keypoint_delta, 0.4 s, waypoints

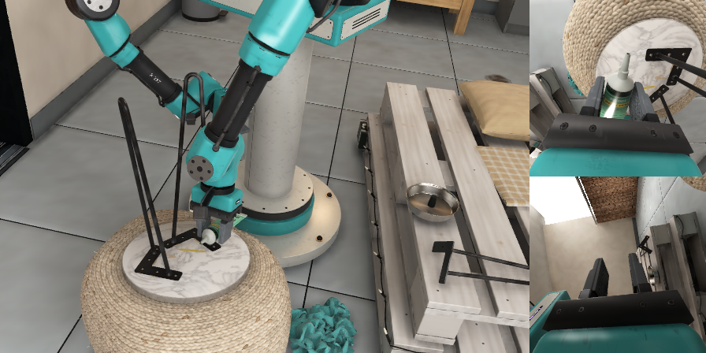R 2 692 1182, 60 6 -80, -5 100 3, 34. L -42 758 831, -2 98 -21, -90 8 42, 40. Camera 1221, 5 59 81, 100 -9 0

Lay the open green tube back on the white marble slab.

R500500500 L467555476503501500488499492
